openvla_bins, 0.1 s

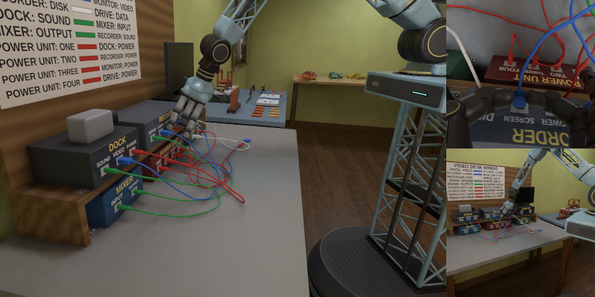R -136 -93 1006, -40 83 39, -15 37 -92, 14, tips 0 -21 158, 30 94 177, 0 16 161, -30 93 177. Camera 421, 2 -93 -35

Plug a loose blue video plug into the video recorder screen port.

126 127 128 128 125 126 0 128 128 128 128 128 128 128 128 128 128 128 128
